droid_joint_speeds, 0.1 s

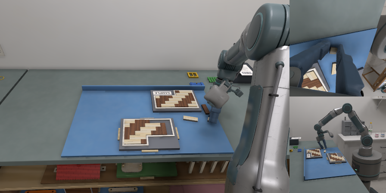R joints 31 29 101 2 70 -84, 433 -229 26, -27 21 -94, -75 57 34, 23. Torso joints 29. Base. Camera -37 245 597, 75 -26 -61, -30 -95 4

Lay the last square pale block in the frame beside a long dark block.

[0.00, 0.01, 0.01, 0.00, -0.01, 0.00, 0.76, 0.000, 0.000, 0.000, 0.00]
